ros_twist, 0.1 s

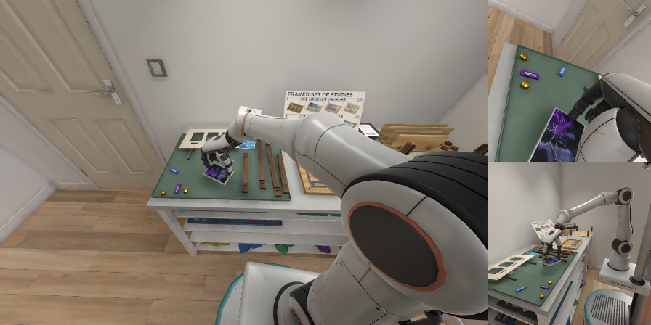R 472 348 89, -1 -1 -100, 36 93 -1, 54, tips 22 16 177, 22 119 178, 9 63 89, -15 60 79, -31 60 72. Base. Camera 21 169 609, 70 10 -71, 15 -99 0

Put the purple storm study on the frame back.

twist: {linear: {x: 0.035, y: -0.136, z: 0.040}, angular: {x: 0.04, y: 0.05, z: -0.36}}
gripper: {position: 0.038}
thumb: {thumb_x: 0.000, thumb_y: 0.000, thumb_z: 0.000}
index: {index_x: 0.000, index_y: 0.000, index_z: 0.000}
middle: {middle_x: 0.000, middle_y: 0.000, middle_z: 0.000}
ring: {ring_x: 0.000, ring_y: 0.000, ring_z: 0.000}
little: {little_x: 0.000, little_y: 0.000, little_z: 0.000}
cmd_vel: {linear: {x: 0.000, y: 0.000}, angular: {z: 0.00}}
